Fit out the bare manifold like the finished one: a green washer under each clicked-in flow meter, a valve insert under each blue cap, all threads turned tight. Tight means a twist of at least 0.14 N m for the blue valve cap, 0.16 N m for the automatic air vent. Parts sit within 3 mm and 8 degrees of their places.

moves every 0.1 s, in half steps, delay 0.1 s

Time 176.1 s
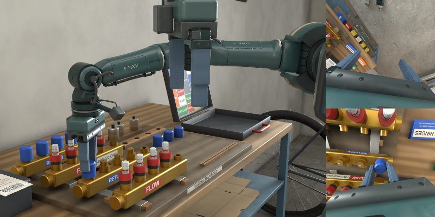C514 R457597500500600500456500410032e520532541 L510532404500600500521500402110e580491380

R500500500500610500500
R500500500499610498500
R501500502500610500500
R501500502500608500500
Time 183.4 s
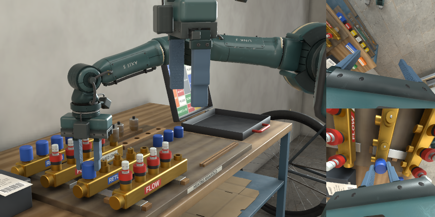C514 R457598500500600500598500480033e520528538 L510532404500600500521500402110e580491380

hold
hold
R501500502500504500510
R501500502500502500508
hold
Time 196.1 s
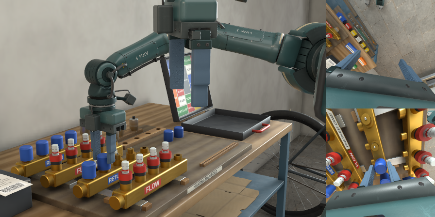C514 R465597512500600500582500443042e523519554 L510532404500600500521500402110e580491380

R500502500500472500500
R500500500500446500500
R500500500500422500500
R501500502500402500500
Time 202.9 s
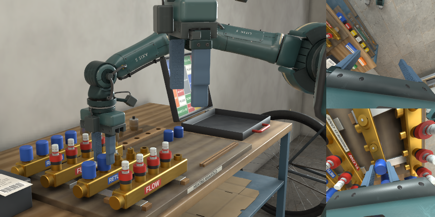C514 R465598512500600500579500439032e523520554 L510532404500600500521500402110e580491380

R498498501500466500500
R498498501500440500500
R498498501501416502500
R502502499500398500500
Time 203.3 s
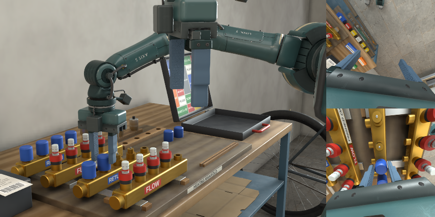C514 R465597512500600500597500476040e523521555 L510532404500600500521500402110e580491380

R502502499500392500500
R501500502500392500500
R501500502500390500500
R500502500500390500500
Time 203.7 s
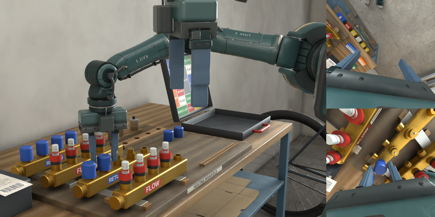C514 R465598512500600500577500563040e523524557 L510532404500600500521500402110e580491380

R500500500500392500500
R500500500500392500500e501500502
R500500500500390500500
R500500500500390500500
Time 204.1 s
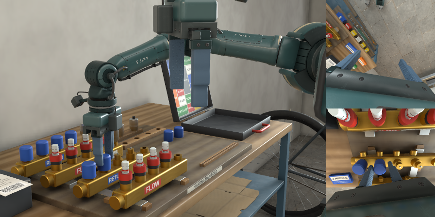C514 R465597512500600500516500599040e523525557 L510532404500600500521500402110e580491380

R501502502500392500500
R500500500500392500500
R499500498500392500500
R500500500500392500500
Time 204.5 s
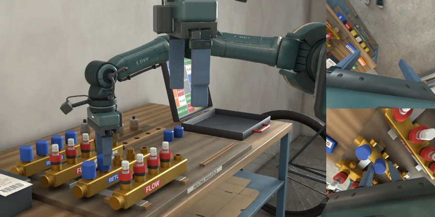C514 R465598512500600500439500579040e523527558 L510532404500600500521500402110e580491380

R500500500500392500500
R500500500500390500500
R500500500500390500500
R501500502500392500500e501498502
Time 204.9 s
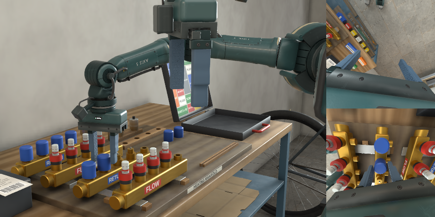C514 R465598512500600500400500498040e523529559 L510532404500600500521500402110e580491380

R500500500500392500500
R499500498500392500500
R500502500500390500500
R500500500500392500500
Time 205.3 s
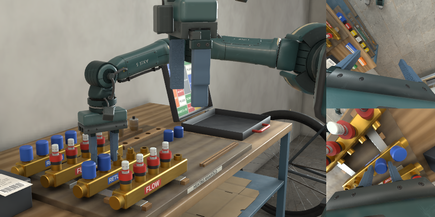C514 R465598512500600500433500426040e523530559 L510532404500600500521500402110e580491380

R500498500500392500500
R500500500500390500500
R501502502500392500500
R501500502500394500500
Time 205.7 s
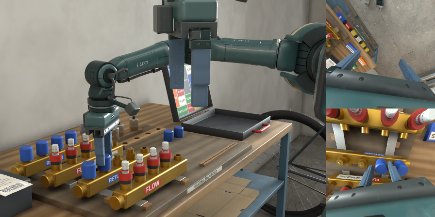C514 R465598512500600500508500400040e523531559 L510532404500600500521500402110e580491380

R500500500500416500500e498496497
R499500498500442500485
R499498498500468500500
R500500500500492500500
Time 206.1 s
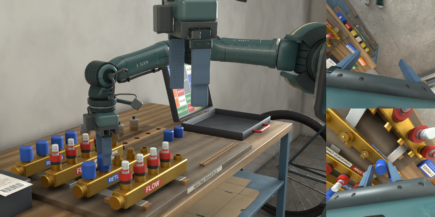C514 R465598512500600500544500410040e523531559 L510532404500600500521500402110e580491380

R501500502500526500500
R501500502500558500500
R498500501500586500500
R498500504500604500500
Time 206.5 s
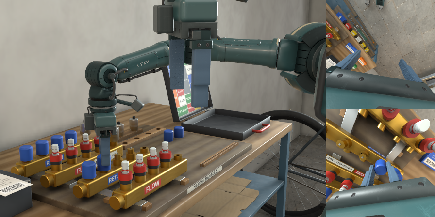C514 R466598512500600499507499400032e523531559 L511532403500600500521500402110e580491380

R496500505503608501500
R496500505502612499492
R497500507500612500500
R497500507501612502500e500490500
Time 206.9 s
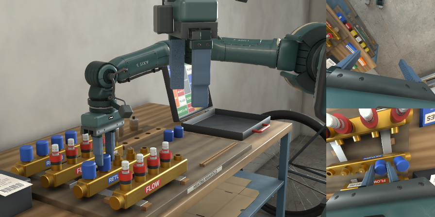C514 R465598511500600499432500427032e523530559 L510532403500600500521500402110e580491380

R498500508503612501500
R498500508502612499500
R498500508502612499500
R501500509502612499500
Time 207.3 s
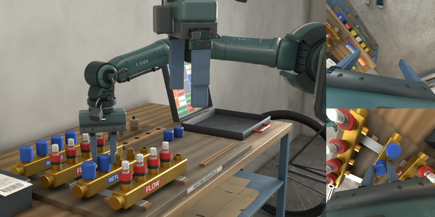C514 R465598511500600499400500500032e522529558 L510532403500600500521500402110e580491380

R501500509502612499500e503488501
R502500508502612499500e501486497
R502500508502612499500
R502500508502612499500
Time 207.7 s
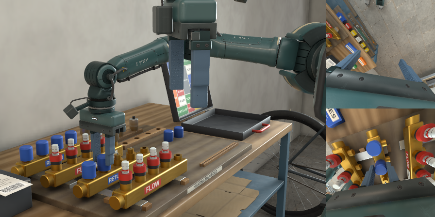C514 R465598511499600499433500574032e523527558 L510532403500600500521500402110e580491380

R504500507502612499500
R504500507499612498500
R506500506499610498500
R506500506499610498500
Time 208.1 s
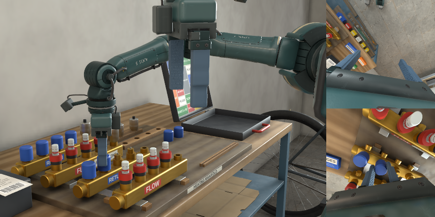C514 R464598512499600500509500600032e523526557 L510532403500600500521500402110e580491380

R505500504499610498500e501488497
R507500503499612498500
R505500501499612498500
R505500501499610498500
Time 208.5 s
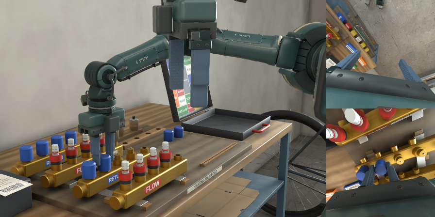C514 R465598512500600500586500551032e523524557 L510532404500600500521500402110e580491380

R503500501499610498500
R503498501500610500500
R502498499500610500500e502482492
R502498499500608500500
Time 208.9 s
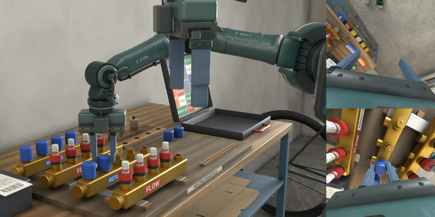C514 R465598512500600500598500481032e523522555 L510532404500600500521500402110e580491380

R500498500500584500500
R500498500500558500500
R498498501500530500500
R498498501500510500500
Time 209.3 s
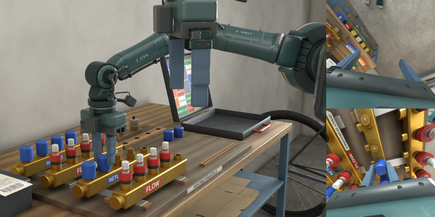C514 R465598512500600500579500439032e523520554 L510532404500600500521500402110e580491380

hold
hold
R498498501498498501510
R498498501498490501508
R498498501500468500500
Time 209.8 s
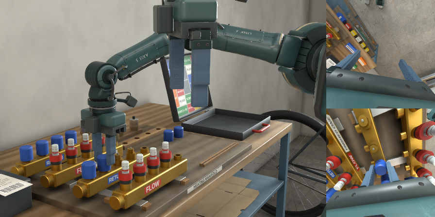C514 R465598512500600500580500440038e523520555 L510532404500600500521500402110e580491380

R500502500502444499500
R500502500500422500500
R500502500500408500500
R501500502500400500500
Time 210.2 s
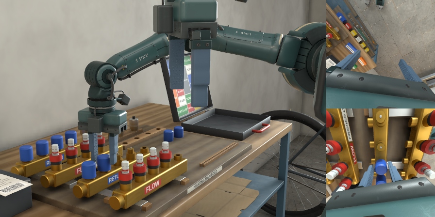C514 R465598512500600500600500492040e523522556 L510532404500600500521500402110e580491380

R500500500500398500500
R502500499500398500500
R500500500500400500500
R500500500500400500500
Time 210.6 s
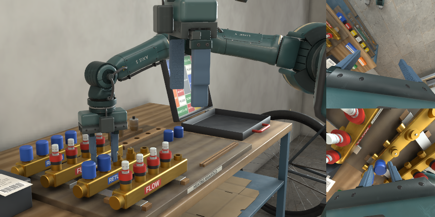C514 R465598512500600500577500563040e523524557 L510532404500600500521500402110e580491380

R501500502500400500500
R501500502500400500500e499504503
R500500500500400500500
R502500499500400500500
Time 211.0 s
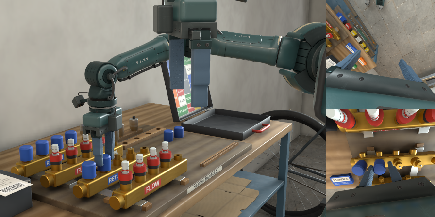C514 R465598513500600500523500597040e523526558 L510532404500600500521500402110e580491380

R500500500500398500500
R500500500500400500500
R500502500500404500500
R500500500500424500500
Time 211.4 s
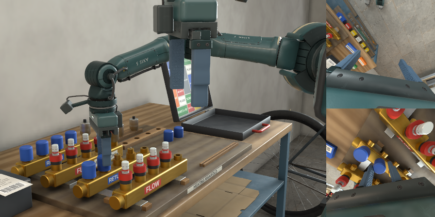C514 R465598513500600500442500581040e523528558 L510532404500600500521500402110e580491380

R500500500500446500485
R500500500500470500500e502492499
R500500500500492500500
R498500501500522500500
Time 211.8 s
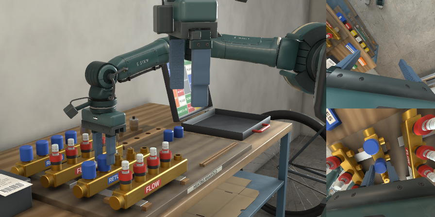C514 R465598512500600500423500564032e523527558 L511532403500600500521500402110e580491380

R498500501500552500500
R498500501500576500492
R499500503500590500500
R498500504500596500500
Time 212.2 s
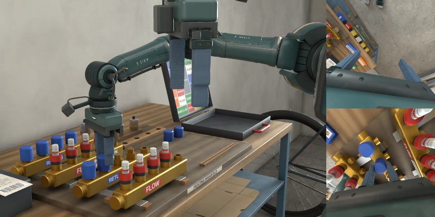C514 R466598512500600500456500590032e523526558 L511532403500600500521500402110e580491380

R498500504500598500500
R496500505501598502500
R496500505500598500500
R497500507500598500500
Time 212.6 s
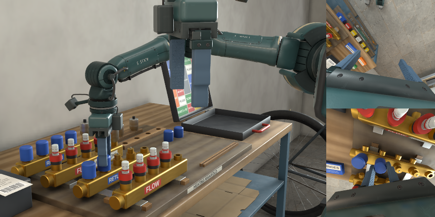C514 R466598512500600500535500594032e523526557 L511532403500600500521500402110e580491380

R497500507501598502500
R498500508501598502500e501486497
R498500508501600502500
R499500510501598502500
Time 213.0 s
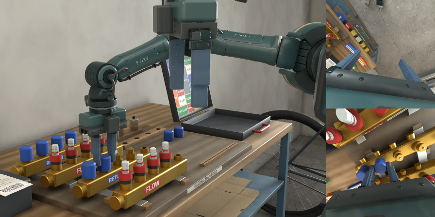C514 R465598511500600499588500547032e523524556 L510532403500600500521500402110e580491380

R499500510500596500500
R499500510502576499500
R502500511503554501500
R502500511503530501500
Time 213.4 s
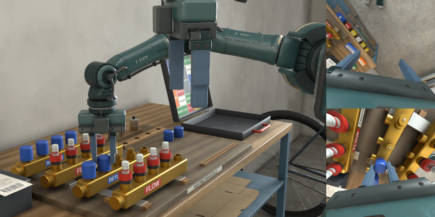C514 R465598511500600499600500498032e523522556 L510532403500600500521500402110e580491380

hold
hold
R502500511502518499500
R502500511502534499500
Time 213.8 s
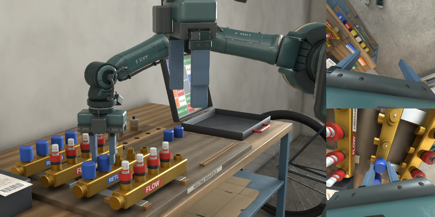C514 R465598511500600499599500489032e523522555 L510532403500600500521500402110e580491380

R502500511502536499500
R502500511502528499500
R505500511502518499500
hold
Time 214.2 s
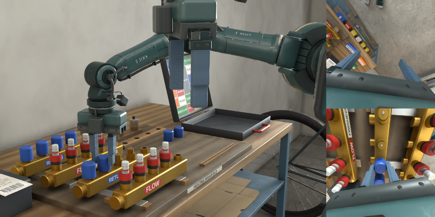C514 R465598511500600499595500468032e523522555 L510532403500600500521500402110e580491380

hold
hold
R501498502500500500500
hold
hold
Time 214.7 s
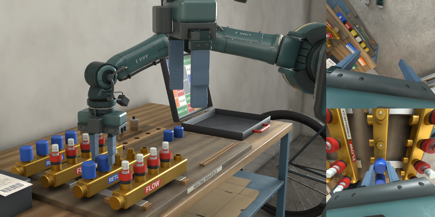C514 R465598511499600499594500467032e523522555 L510532404500600500521500402110e580491380

hold
R500500500
hold
hold
hold
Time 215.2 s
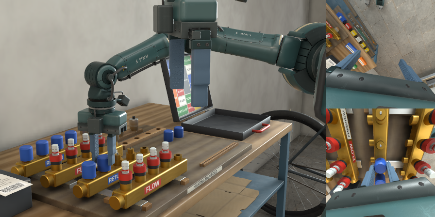C514 R465598511500600499594500467032e523522555 L510532404500600500521500402110e580491380

R500500500500500500510
R500500500500500500508
hold
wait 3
R506480513502492499500
